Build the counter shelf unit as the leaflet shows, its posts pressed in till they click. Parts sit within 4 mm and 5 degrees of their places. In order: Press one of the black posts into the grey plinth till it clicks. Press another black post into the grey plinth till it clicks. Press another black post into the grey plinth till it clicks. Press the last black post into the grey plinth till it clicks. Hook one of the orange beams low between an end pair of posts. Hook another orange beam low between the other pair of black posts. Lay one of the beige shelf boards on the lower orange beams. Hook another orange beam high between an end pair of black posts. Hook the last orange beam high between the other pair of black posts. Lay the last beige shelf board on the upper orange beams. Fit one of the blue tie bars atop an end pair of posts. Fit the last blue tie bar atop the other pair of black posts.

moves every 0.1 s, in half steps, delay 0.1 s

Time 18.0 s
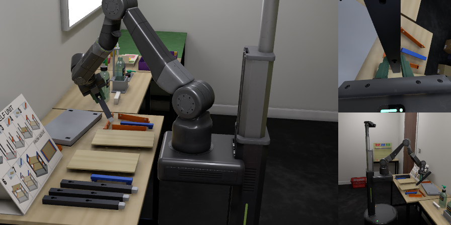C522 R426682740527584547587458525026e455564672

R461484609549534538500
R465492597546532538500
R473502578539528535500
R482510557531522529500
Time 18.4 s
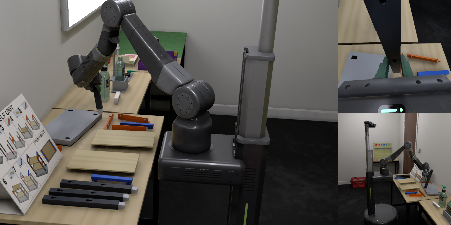C522 R417679765521568570598484486026e453572682

R490512535523516520500
R494512518515510514500
hold
R502500501
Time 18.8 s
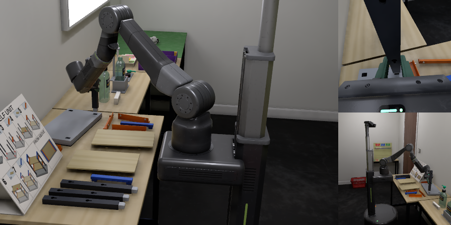C522 R414681772520561577597501474026e450580687

hold
hold
R501508496
R499520494503502500500
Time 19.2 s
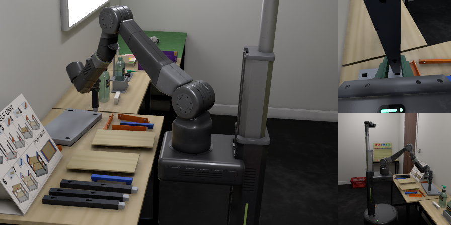C522 R414682773520561577597501474026e450580687

R499526494
R501528498
R503530500497500500500
R504534505
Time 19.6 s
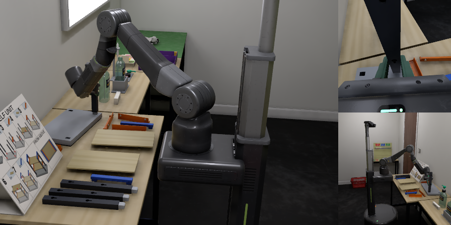C522 R414688772521560577596500473026e448584688

R503524502496500502500
R505530504495500504500
R504532505
R504530508493500502500
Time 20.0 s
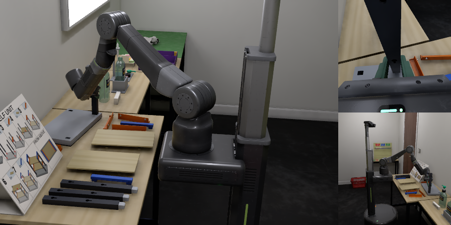C522 R414690772521561577596500473026e447586689

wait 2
R502514504499500502500
R501500498503500500500
R501496498
R503492500
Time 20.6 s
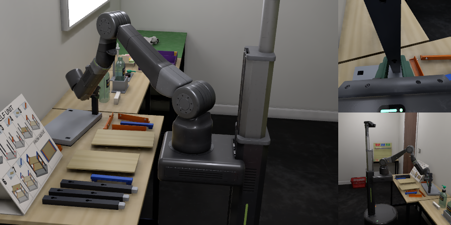C522 R414690772521561577596500473026e448586689

hold
hold
R502492501503500500516
hold
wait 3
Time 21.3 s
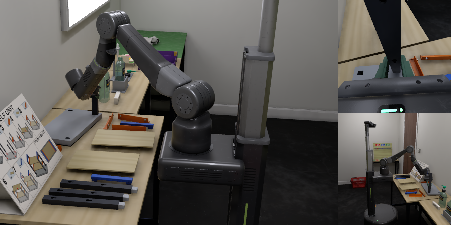C522 R414690772521561577596500473026e448585689

hold
hold
R502498497
R498492486500500500500
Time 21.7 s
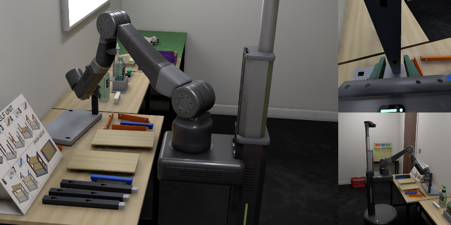C522 R414689772521560577596500473042e448585689

R494478468
R491468450497498498500
R490468434492496494500
R496478416484490485500
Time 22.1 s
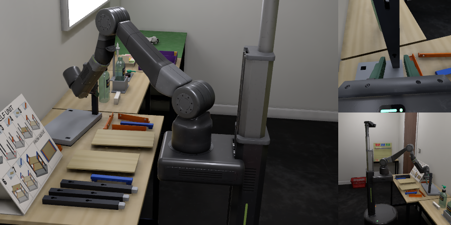C522 R413684765521561576597499475042e448581685

R505488392473482476500
R514498374465478470500
R523508366462476468500
R527516364460476469500
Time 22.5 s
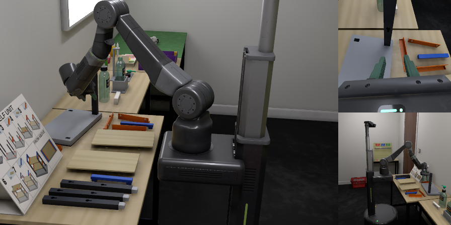C522 R414683741523572566597478490042e448572672

R531518365462476471500
R533518366462476471500
R534516364461476472500
R535516366462476473500
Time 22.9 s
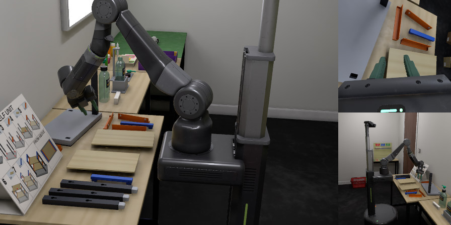C522 R420687713529582549589458517042e448565659

R537518367462474473500
R540518367461474475500
R540516367461474475500
R541514368461474475500
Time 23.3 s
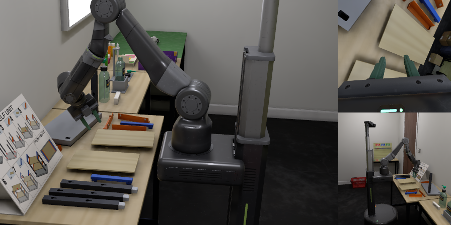C522 R428690684537587532574451546042e449561646

R544514367460476477500
R546514369460474477500
R546514369459474478500
R547514370459474478500
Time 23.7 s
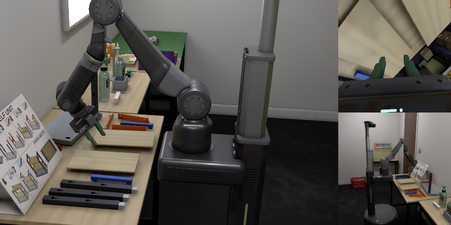C522 R437694656548586516554457572042e448561633

R549514371459472478500
R549516374457472477500
R550516377456472479500
R546520391457474480500
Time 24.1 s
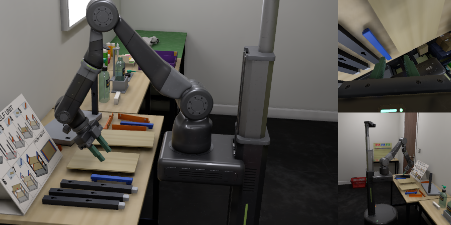C522 R447697629559580502531474591042e447563620

R543526412461476482500
R533526437468480486500
R522520459477486490500
R514512478486492495500
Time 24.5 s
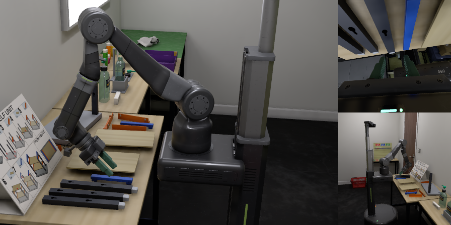C522 R455702612569572494513496599042e443570609

R506504492494498498500
hold
R500500503
hold
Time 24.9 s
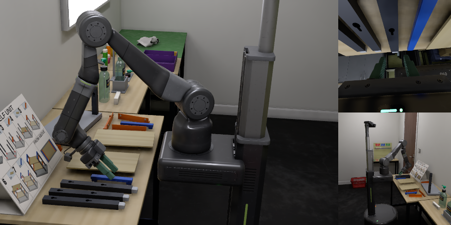C522 R456703610570571492511500599042e442572607

hold
hold
hold
R502500504
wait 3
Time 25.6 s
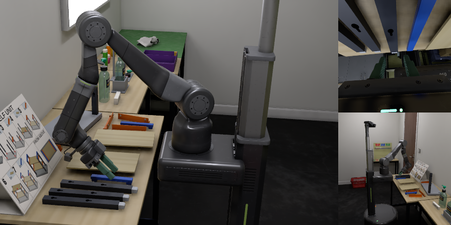C522 R456703610570571492511500599042e442573607

R504516498
R507536498
R510546497
R511548499
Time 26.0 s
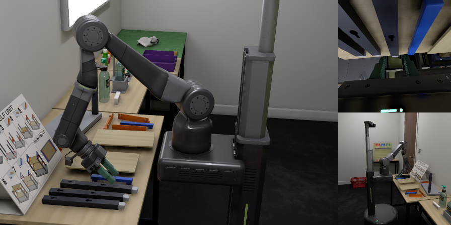C522 R457708610570571492511500599042e439576606

R510542500
R507532500
R504516501
R503504500500500500500
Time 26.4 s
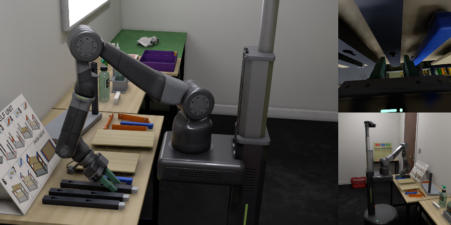C522 R458716610570571492511500599042e435584604

R502500501
R502500501500500500460
R502498501500500500460
R502498501500500500460
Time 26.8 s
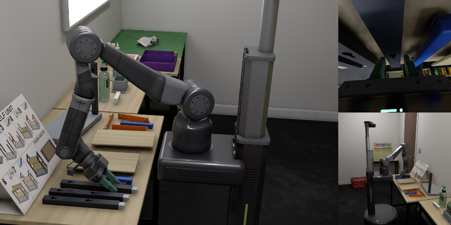C522 R458717610571570492511500599042e434584604

hold
R502500501500500500475
hold
R502496501
R502484501
R502466501
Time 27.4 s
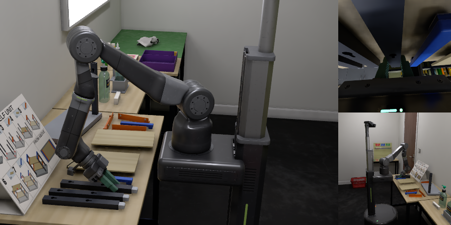C522 R458716610571570492511500599026e435584604

R502450501
R502442501
R502446501
R502458501
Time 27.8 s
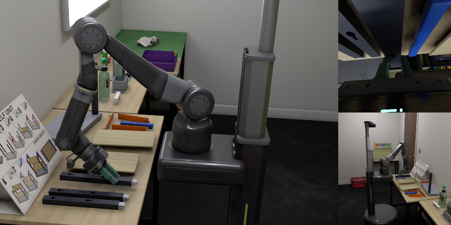C522 R458707610571570492511500599026e440576605

R502476501
hold
hold
hold
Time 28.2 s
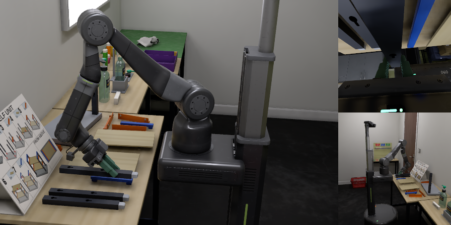C522 R458702610571570492511500599026e443571607

R491488518506506505500
R477476540515514507500
R461470571524522511500
R447472595530526513500
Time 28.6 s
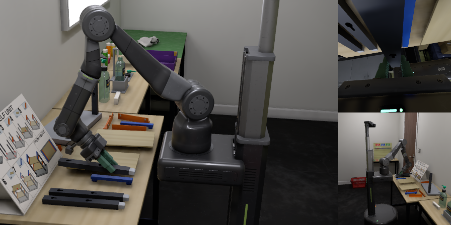C522 R455699615568573493518493598026e444569610

R438478609532528514500
R438486614531526516500
R440490618531524516500
R441492619529524515500
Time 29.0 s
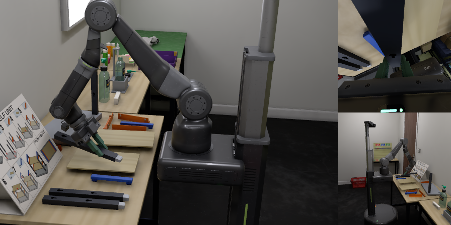C522 R442695638559581497539475588026e445564625

R441492619529524515500
R441492619531524516500
R443494620529522518500
R444494621529522518500
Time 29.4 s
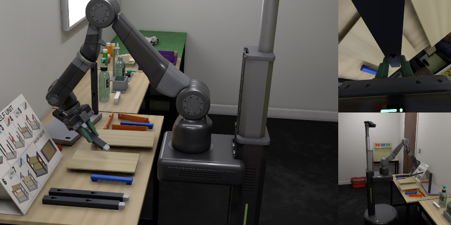C522 R429693664550587505558463573026e445564639

R443492623529522518500
R444492621529522518500
R446492622529522518500
R447492624529522518500
